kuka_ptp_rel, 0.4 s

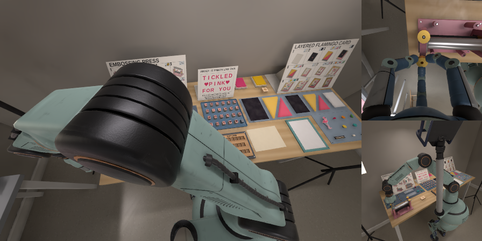R joints -69 36 86 -12 53 -165, 198 535 150, 4 3 -100, -48 -88 -4, 18, tips 0 -17 145, 16 8 146, -15 8 145. Torso joints 267. Base. Camera 37 201 694, 47 -7 -88, -14 -99 0

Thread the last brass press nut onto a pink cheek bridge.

PTP_REL {A1 -0.11, A2 -0.02, A3 0.32, A4 -0.11, A5 -0.20, A6 0.06}
GRIP(3.4)
